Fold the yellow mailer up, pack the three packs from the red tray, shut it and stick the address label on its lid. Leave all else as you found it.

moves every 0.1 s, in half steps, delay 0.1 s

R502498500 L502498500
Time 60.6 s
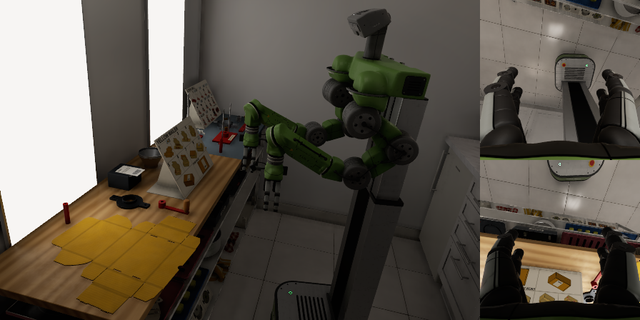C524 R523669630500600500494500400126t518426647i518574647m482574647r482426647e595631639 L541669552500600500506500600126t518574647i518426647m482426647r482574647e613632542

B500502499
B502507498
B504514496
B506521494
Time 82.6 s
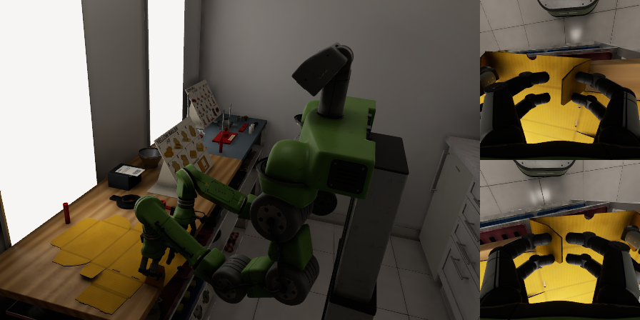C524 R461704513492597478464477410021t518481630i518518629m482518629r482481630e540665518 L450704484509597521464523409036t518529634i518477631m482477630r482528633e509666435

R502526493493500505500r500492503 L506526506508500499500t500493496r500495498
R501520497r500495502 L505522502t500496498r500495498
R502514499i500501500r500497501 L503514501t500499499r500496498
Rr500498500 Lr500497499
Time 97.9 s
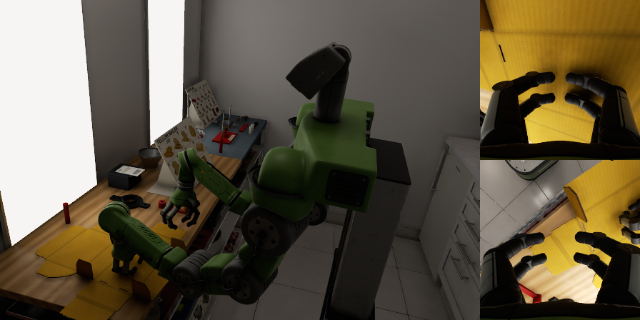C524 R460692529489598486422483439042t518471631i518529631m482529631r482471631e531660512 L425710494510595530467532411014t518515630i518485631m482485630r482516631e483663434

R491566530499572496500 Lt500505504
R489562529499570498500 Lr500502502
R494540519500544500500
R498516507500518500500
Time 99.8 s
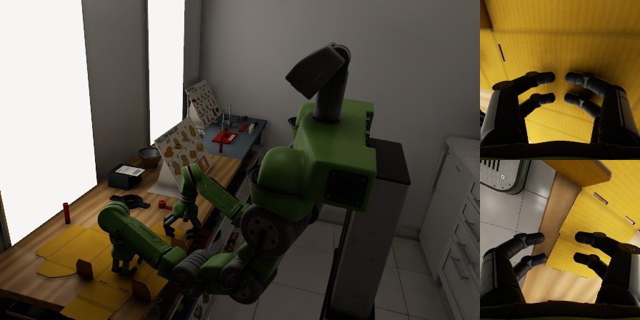C524 R458709535485599492402484485042t518471631i518529631m482529631r482471631e534673511 L425710494510595530466532411013t519515631i518485631m482485630r482515631e482663434

R492516503
R491506503 Lt499506503
R489502504
R488500502
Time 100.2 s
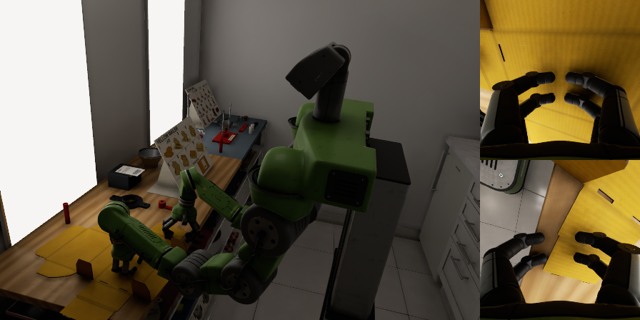C524 R457711535485599492402484485042t518471631i518529631m482529631r482471630e533674512 L425710494510595530466532411013t519515631i518485631m482485630r482515631e483663434

R492492501 Lr500502501
R496484501
R504488499r500502500
R511502494
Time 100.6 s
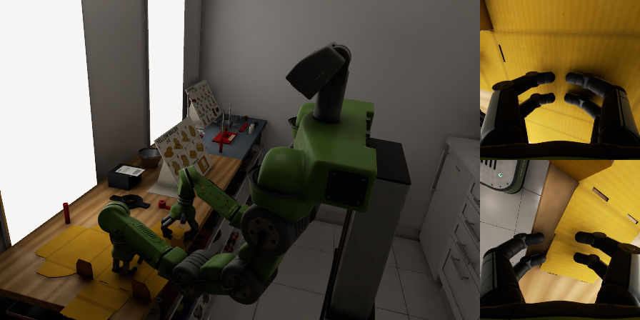C524 R456710536485599492402484485042t518471631i518529631m482529631r482469631e532673512 L425710494510595530467532411013t518515630i518485631m482485630r482515631e483663434

R507512496
R497516499
R489510504
R487504505
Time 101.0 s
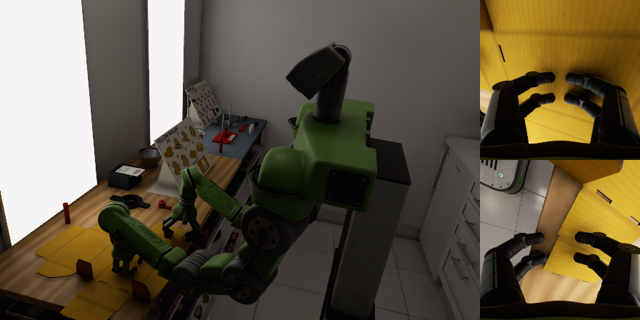C524 R457711535485599492402484485042t518471631i518529631m482529631r482471631e533674511 L425710494510595530467532411013t518515630i518485631m482485630r482515630e483663434

R489500504r500499500 Lr500502502
R492494501
R493484498503496501500
R494468494507494502500
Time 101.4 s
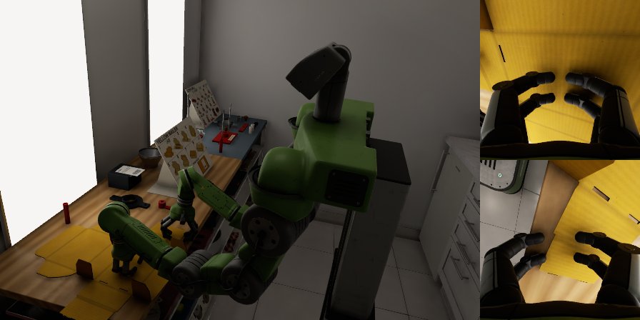C524 R455711536485599492402484486042t518471631i518529631m482529631r482469631e531673512 L425710494510595530467532411013t518515630i518485631m482485630r482515631e483663434

R492452488509492501500r500503500
R488440479509492501500r500504499
R485434467509490501500r500505499 Lt500505503
R481432458509490501500r500507498
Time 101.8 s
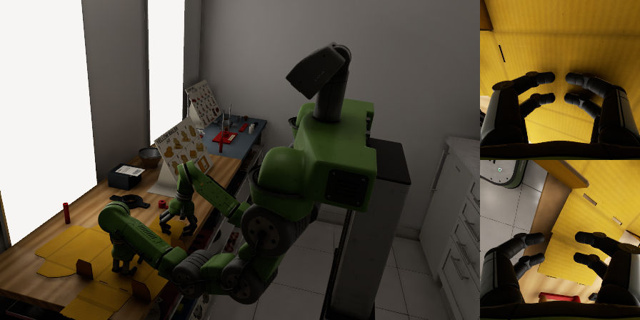C524 R454701533484599497403484480042t518471631i518529631m482529631r482467632e530669511 L425710494510595530467532411013t518515630i518485631m482485630r482515631e483663434

R478440448509490501500e486462484 Le504512492
R474450443509490501500r500509497
R473464439510490503500r500510497 Lr500501501
R474476441508492504500r500510497
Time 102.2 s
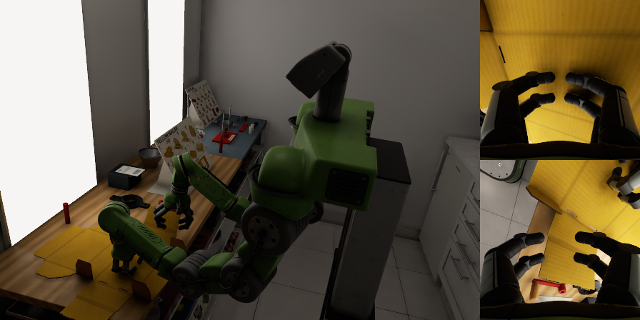C524 R451690525483599502405484473042t518471631i518529631m482529631r482467632e528664508 L425710494510595530466532411013t518515630i518485631m482485630r482515631e483663434

R476488447505492502500r500509497
R478496455504494501500
R481502462504494501500r500509498
R482504472
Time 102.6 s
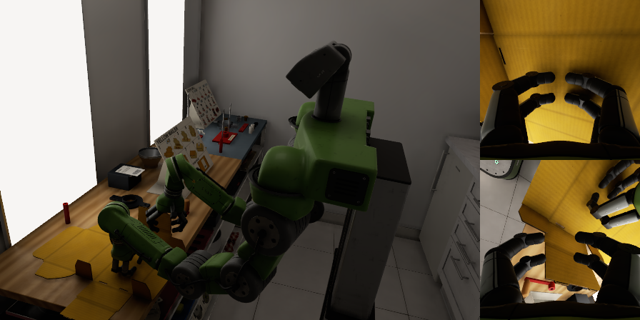C524 R447687514482598507406485468042t518471631i518529631m482529631r482470629e525663504 L425710494510595530466532411013t518514630i518485631m482485630r482515631e482663434

R494508502491506499500
R504510530480516496500 Lt501506504r500500501
R512508549473522495500r500505500
R521508550475520494500r500501501
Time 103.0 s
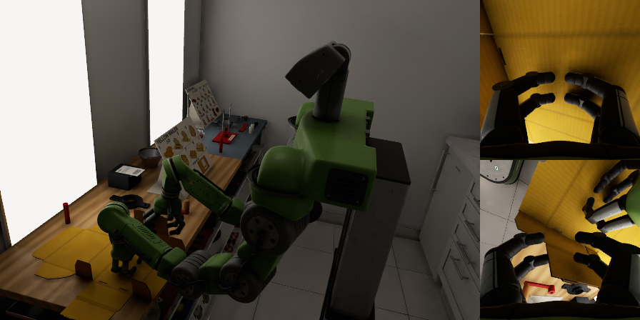C524 R446688515483599500404484476042t518471631i518529631m482529631r482477628e524663507 L424710494510595530466532411012t519514630i518485631m482485630r482515631e482663434

R541502539484514497500
R558496527r500497502
R544494512r500496502 Lt500507503
Rr500495501
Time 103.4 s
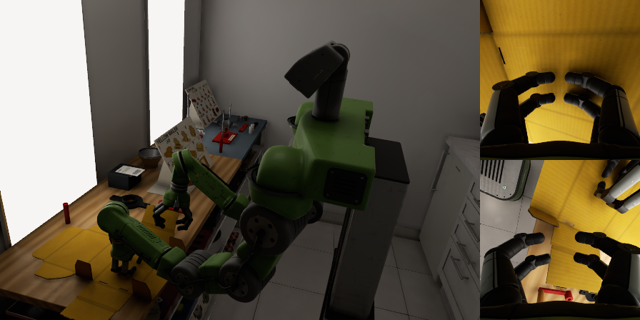C524 R455688522484598492403483485042t518471631i518529631m482529631r482476630e531663509 L424710494510595530466532411013t519514631i518485631m482485630r482514631e482663434

R500500500r500496500
Rr500497500 Lr500501501
R501500497499496498500t500504500i500497500m500497500r500504500 Lt499507504
R512502485499476498500t500509500i500491500m500491500r500510500e515486495 Le506512492
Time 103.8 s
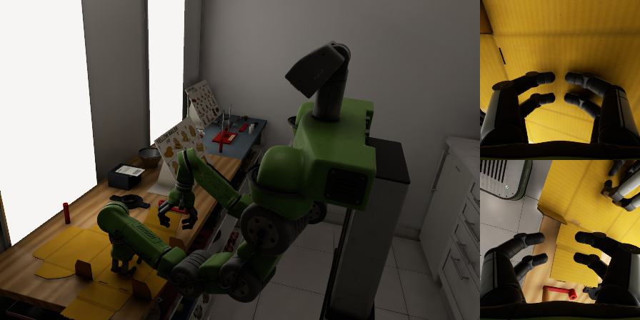C524 R456688522485599492402484485042t518471631i518529631m482529631r482472631e530662509 L424710494510595530466532411013t519514630i518485631m482485630r482515631e482663434

R523502473500454500500t500512500i500488500m500488500r500512500
R528502465500442500500t500510500i500489500m500489500r500505500
R529502467500440500500i500494500m500494500r500505500
R529504469500440500500t500495499i500497499m500497499r500504499
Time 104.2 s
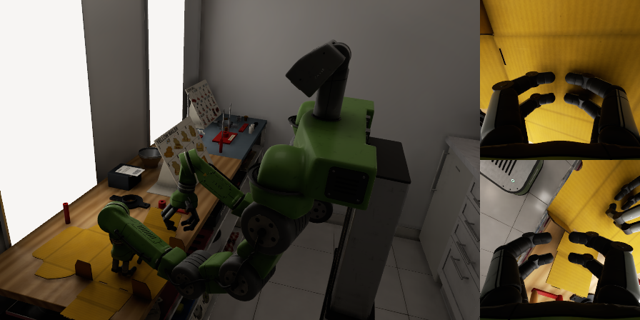C524 R461688517488599488412484455017t518484631i518517631m482517631r482482631e536659507 L425710494510595530466532411013t518514631i518485631m482485630r482514631e482663434

R531504468500440500500t500501497i500488494m500488494r500514494
R533508461498440505500t500501500i500499500m500499500r500501500e542480488 Lr500502501e506512492
R536514452495440510500t500504499i500495498m500495498r500504498 Lt500507503
R539518447492440513500t500501502i500505503m500505503r500495503
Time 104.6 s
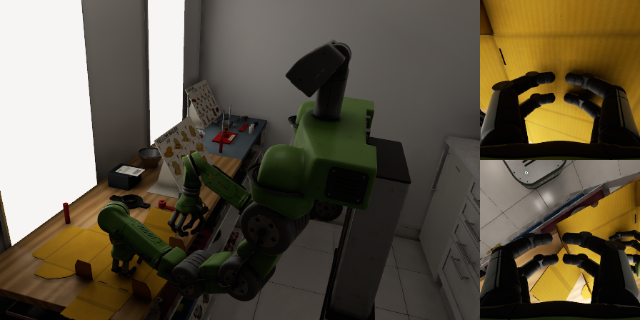C524 R468689510492598483440481423011t518484630i518511629m482511629r482489629e544656504 L425710494510595530466532411013t518514631i518485631m482485630r482514631e482663434

R536522450491444511500t500500501
R521540468494464506500t500500501e530516494 Lt501507504
R503558484497486503500e518520496
R494562496r500499500e508526499 Le504508492
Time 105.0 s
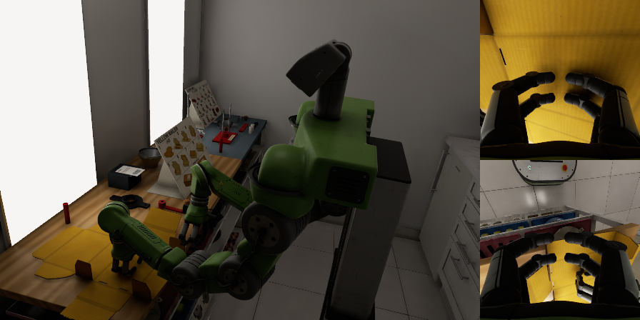C524 R474696501492597476469474409014t518485631i518515631m482515631r482486631e551659503 L425710494510595530466532411013t518515630i518485631m482485630r482515631e482664435

R490554501
R485534505500500500500
R479512507
R475486507
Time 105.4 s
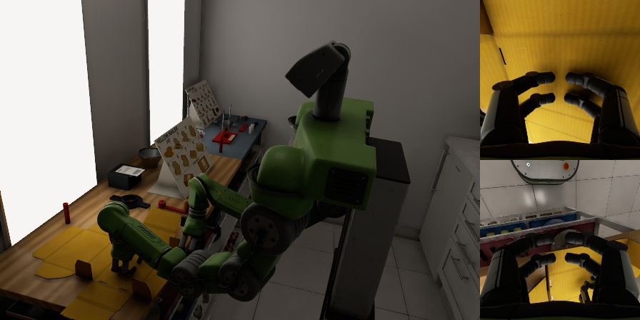C524 R471705501492596475469474409014t518485631i518515631m482515631r482485631e549663503 L424710494510595530466532411013t519515631i518485631m482485630r482515631e482663435

R473468507
R467460509498500494500
R460460512496500489500
R448462516495500487500 Lt500506504
